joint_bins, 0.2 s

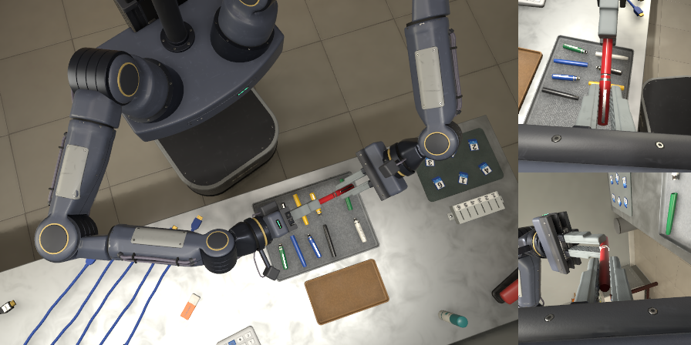R joints 47 83 80 96 -39 37 -146, 530 0 187, 16 95 -25, -14 -23 -96, 11. L joints 19 49 29 75 6 66 82, 543 80 177, -13 -72 -68, -98 17 0, 12. Torso joints 493. Base. Camera 538 -151 1011, -16 12 -98, 58 81 0

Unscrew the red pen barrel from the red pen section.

128 128 128 128 128 128 128 1 129 128 128 129 129 128 128 0 128 128 128 128
